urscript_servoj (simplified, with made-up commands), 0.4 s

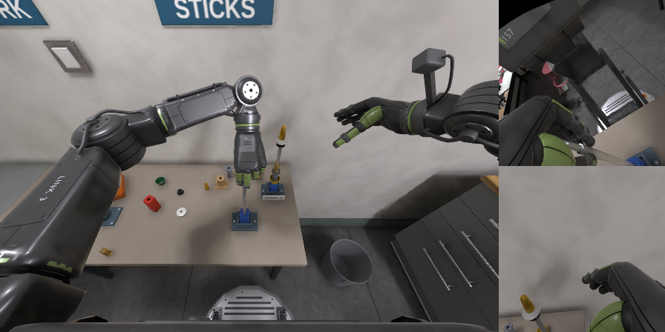R joints 89 79 -72 129 -108 56 -88, 461 -223 404, 23 63 -74, 94 -34 0, 96, tips 15 -12 123, 21 106 124, 4 106 125, -13 107 122, -28 104 102. L joints 86 11 -83 75 120 -108 -106, 400 13 276, 0 -1 -100, 100 5 0, 7, tips 16 -35 125, 24 -55 126, 6 -57 126, -10 -41 58, -22 -41 53. Torso joints 468. Base. Head 0 49. Camera 102 -3 674, 66 0 -75, 0 -100 0
right: servoj([1.5511, 1.3854, -1.2609, 2.2584, -1.8853, 0.9854, -1.5438])
right: rq_move(0)
right: set_thumb([0.015, -0.012, 0.123])
right: set_index([0.021, 0.106, 0.124])
right: set_middle([0.004, 0.106, 0.125])
right: set_ring([-0.013, 0.107, 0.122])
right: set_little([-0.028, 0.104, 0.102])
left: servoj([1.5026, 0.1927, -1.4436, 1.3140, 2.0950, -1.8787, -1.8540])
left: rq_move(237)
left: set_thumb([0.016, -0.035, 0.125])
left: set_index([0.024, -0.055, 0.126])
left: set_middle([0.006, -0.057, 0.126])
left: set_ring([-0.010, -0.041, 0.058])
left: set_little([-0.022, -0.041, 0.053])
set_torso([0.468])
set_base([0.000, 0.000, 0.0000])
set_head([0.0002, 0.8510])

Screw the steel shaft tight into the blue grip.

right: servoj([1.6044, 1.3872, -1.3177, 2.2585, -1.8826, 0.9764, -1.5395])
left: servoj([1.4892, 0.3828, -1.4303, 1.4958, 2.1186, -1.5415, -1.3823])
left: rq_move(189)
left: set_thumb([0.015, -0.027, 0.125])
left: set_index([0.024, -0.067, 0.126])
left: set_middle([0.006, -0.067, 0.126])
left: set_ring([-0.010, -0.041, 0.063])
left: set_little([-0.021, -0.039, 0.056])
set_head([0.0018, 0.8502])
